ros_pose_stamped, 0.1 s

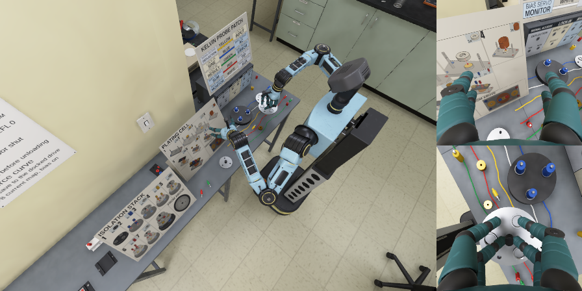R 385 -5 994, 11 26 -96, 92 -40 0, 26, tips 19 -21 131, 19 21 131, -19 13 130, -19 -13 130. L 444 337 1066, 73 -29 -62, -37 -93 0, 112, tips 19 66 131, 19 -66 131, -19 -66 131, -19 66 131. Base. Camera 26 796 2067, 32 -32 -89, -72 -69 -1
right_pose: {position: {x: 0.3847, y: -0.0048, z: 0.9944}, orientation: {x: -0.828, y: -0.542, z: -0.117, w: 0.079}}
right_gripper: {position: 0.0258}
right_thumb: {thumb_x: 0.0186, thumb_y: -0.0207, thumb_z: 0.1310}
right_index: {index_x: 0.0186, index_y: 0.0213, index_z: 0.1310}
right_middle: {middle_x: -0.0186, middle_y: 0.0128, middle_z: 0.1301}
right_ring: {ring_x: -0.0186, ring_y: -0.0129, ring_z: 0.1301}
left_pose: {position: {x: 0.4438, y: 0.3367, z: 1.0656}, orientation: {x: 0.882, y: -0.170, z: 0.431, w: 0.083}}
left_gripper: {position: 0.1117}
left_thumb: {thumb_x: 0.0186, thumb_y: 0.0661, thumb_z: 0.1310}
left_index: {index_x: 0.0186, index_y: -0.0661, index_z: 0.1311}
left_middle: {middle_x: -0.0186, middle_y: -0.0661, middle_z: 0.1310}
left_ring: {ring_x: -0.0186, ring_y: 0.0661, ring_z: 0.1310}
base: {forward: 0.0000, left: 0.0000, turn_left: 0.000}

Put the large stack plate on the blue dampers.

right_pose: {position: {x: 0.4131, y: 0.0038, z: 0.9908}, orientation: {x: -0.803, y: -0.580, z: -0.111, w: 0.082}}
right_gripper: {position: 0.0262}
right_index: {index_x: 0.0186, index_y: 0.0216, index_z: 0.1311}
right_middle: {middle_x: -0.0186, middle_y: -0.0134, middle_z: 0.1150}
right_ring: {ring_x: -0.0186, ring_y: 0.0134, ring_z: 0.1150}
left_pose: {position: {x: 0.4436, y: 0.3369, z: 1.0653}, orientation: {x: 0.882, y: -0.171, z: 0.431, w: 0.083}}
left_index: {index_x: 0.0186, index_y: -0.0662, index_z: 0.1310}
left_middle: {middle_x: -0.0186, middle_y: -0.0662, middle_z: 0.1310}
base: {forward: 0.0001, left: 0.0001, turn_left: 0.000}
